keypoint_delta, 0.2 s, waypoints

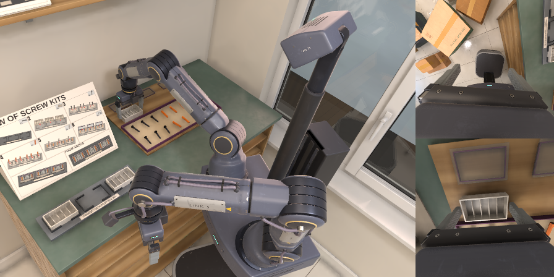R -220 1097 1212, 0 100 0, 71 0 71, 110. L -47 816 428, 0 100 0, -35 0 94, 110. Base. Camera 1135, 9 71 70, 99 -13 0

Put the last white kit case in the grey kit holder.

R501500500528500529471500472 L500500500500500500500500500 B500500500
